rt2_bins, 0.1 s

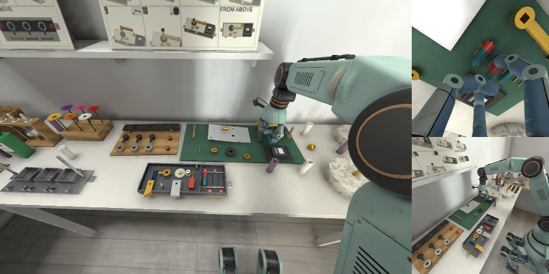R 541 -21 52, 1 1 -100, 15 -99 -1, 41, tips 0 18 122, 28 14 148, -33 16 148. Base. Head 3 45. Camera 104 214 468, 70 3 -71, 5 -100 0

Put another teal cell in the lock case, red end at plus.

0 121 132 130 129 126 150 208 128 128 128 128 128 128 128 128 128 128 128 128 128 128
